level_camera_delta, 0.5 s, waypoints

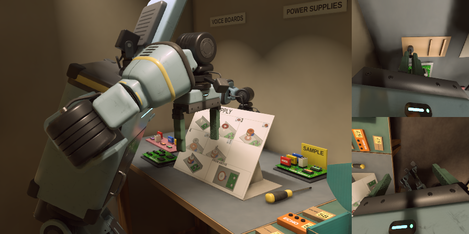R 42 220 805, 0 100 0, -68 0 -73, 110. L 300 451 1611, 1 100 -1, -97 0 -26, 10. Base. Camera 518, -1 20 98, 100 5 0

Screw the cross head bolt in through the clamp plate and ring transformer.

R500500500 L460453554500471500491 B500500500
